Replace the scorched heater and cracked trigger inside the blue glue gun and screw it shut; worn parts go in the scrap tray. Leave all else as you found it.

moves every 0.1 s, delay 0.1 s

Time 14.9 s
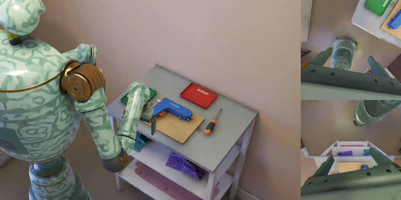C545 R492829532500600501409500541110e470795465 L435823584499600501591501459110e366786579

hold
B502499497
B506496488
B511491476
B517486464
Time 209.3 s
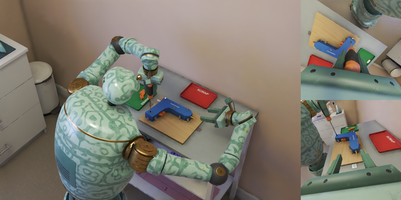C545 R567852576427541555560500580057e570847485 L503836595500600500405500531031e464807650

hold
L499503500500481501500
L499503500500465501500
L499503500500472500500
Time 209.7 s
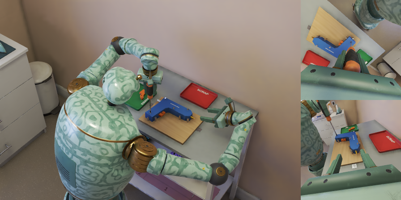C545 R567852576427541555560500580057e570847485 L503836595500600500400500506031e465808650

L499503500500489500500
hold
hold
L500499500
L500495500
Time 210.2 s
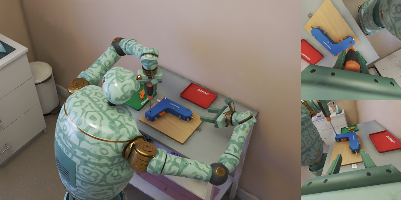C545 R567852576427541555560500580057e570847485 L503836595500600500400500496031e465809650

L499491500
L499489500501504500500
L500491500500524500500
L502494500500546500500
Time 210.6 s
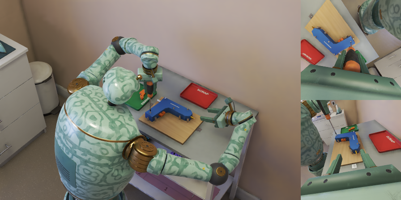C545 R567852576427541555560500580057e570847485 L503833595500600500400500502031e464805650

L504494503500557500500
L506493506500560500500
L509493510500560499500
L512494513499560499500
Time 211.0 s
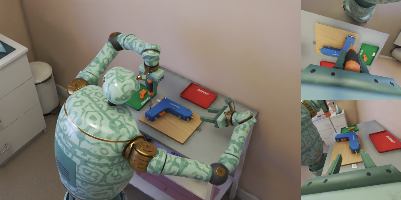C545 R567852576427541555560500580057e570847485 L505831597500600500433500575031e461797649

L514494517499560499500
L515495519500560499500
L516496521500560499500
L516498522500560499500
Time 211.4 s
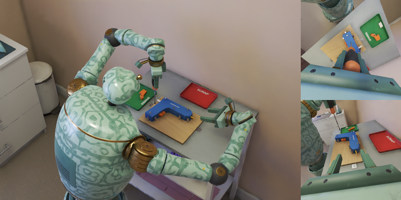C545 R567852576427541555560500580057e570847485 L512829604500600500513500599031e457792649

L516499523500560499500
L515500522501561499500
L514501520501561499500
L513501518500560499500
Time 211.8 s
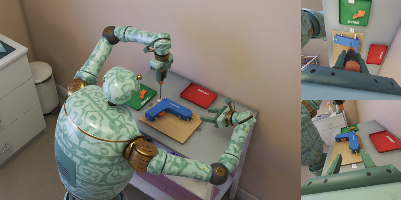C545 R567852576427541555560500580057e570847485 L518829614500600500584500554031e456789648

L510502515500560500500
L507502512500561500500
L504502507500561499500
L502502503500556499500
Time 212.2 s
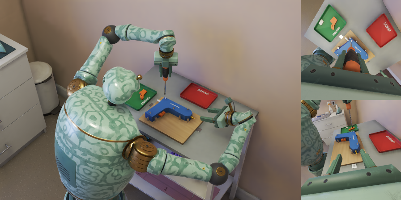C545 R567852576427541555560500580057e570847485 L523830620500600500595500470031e456788647

L500501500501536500500
L499500499501514500500
hold
hold
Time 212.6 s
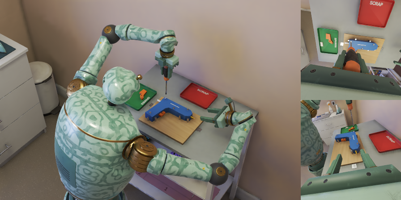C545 R567852576427540555560500580057e570847485 L523831620500600500574500433031e456787646

L499503499499479500500
L500507498500459500500e502510505
L500509498500449500500e503511505
L500509498500452500500e505511504
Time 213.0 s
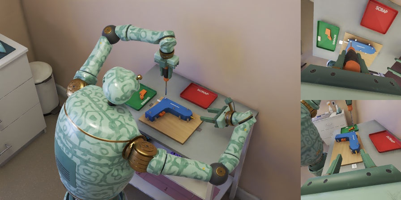C545 R567853576427541555560500580057e570847485 L523833620500600500594500465031e457790648

L499510498500469500500
L499510499500492500500
L499507500500523500500
L499506501500547500500
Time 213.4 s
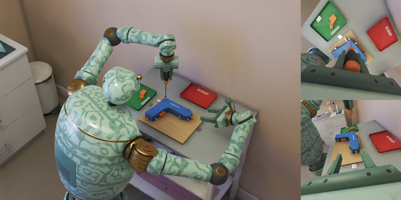C545 R567852576427541555560500580057e570847485 L523836619501600500600499496031e457792649

L499506501499560500500
L498506501500559500500
L499506501500538501500
L499506501500515501500
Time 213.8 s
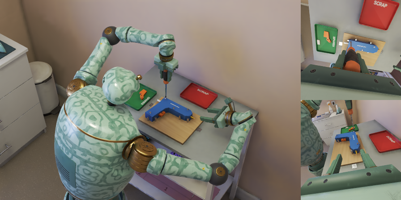C545 R567852576427541555560500580057e570847485 L522836619501600500568499427031e456790648

hold
hold
L500506500500482501500
L501506500500462501500
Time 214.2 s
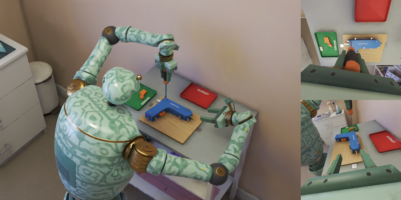C545 R567852576427541555560500580057e570847485 L522836619501600500566499425031e456790649

L501506500500453501500
L500506500500455501500
L500506500500471501500
hold
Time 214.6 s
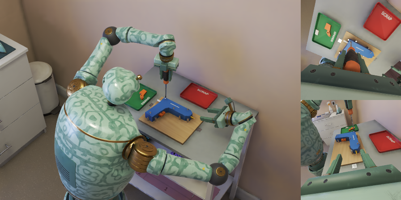C545 R567852576427541555560500580057e570847485 L523836619501600500598499478031e457791648

hold
hold
L500506501499486501500
L500506501499473501500
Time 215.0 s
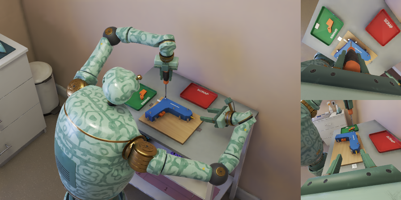C545 R567852576427541555560500580057e570847485 L523836619501600501599500484031e457791648

L500506500499479500500
L500506500500492500500
hold
hold
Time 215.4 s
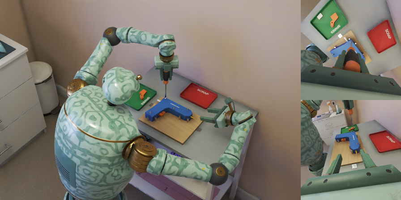C545 R567852576427541555560500580057e570847485 L523836619501600501600499508031e457792649

L500506500499486501500
L500506500499473500500
L500506500499479500500
L500506500499492500500
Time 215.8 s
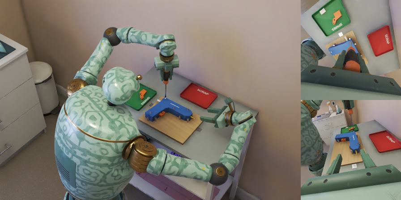C545 R567852576427541555560500580057e570847485 L523836619501600501595499531031e457792649

hold
hold
L501506501499481501500
L501506501499465501500e503511504
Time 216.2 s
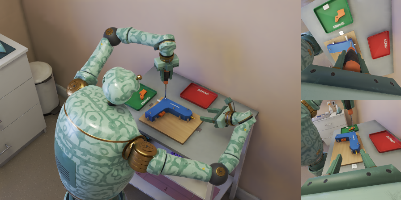C545 R567852576427541555560500580057e570847485 L523836619501600501593499536031e458793649

L501506501499472500500
L500506500
hold
hold
